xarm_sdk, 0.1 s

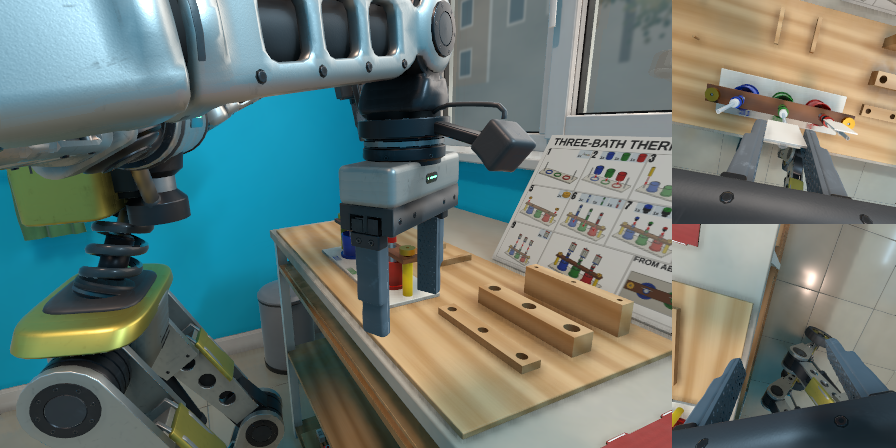R 314 -355 172, 0 0 -100, -77 -63 0, 80. L 413 96 292, 18 3 -98, 17 -99 0, 35. Base. Camera 203 -647 325, 17 95 -26, 98 -19 -5
right.set_servo_cartesian([313.8, -355.1, 171.6, -179.9, -0.1, -50.7])
right.set_gripper_position(618)
left.set_servo_cartesian([413.4, 95.9, 291.8, -179.8, -10.3, 9.8])
left.set_gripper_position(273)
base.move(0.0, 0.0, 0.0)

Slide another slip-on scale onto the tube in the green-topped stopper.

right.set_servo_cartesian([314.0, -354.9, 171.7, -179.9, -0.1, -50.7])
left.set_servo_cartesian([410.6, 89.5, 288.8, -180.1, -10.1, 9.8])
left.set_gripper_position(220)
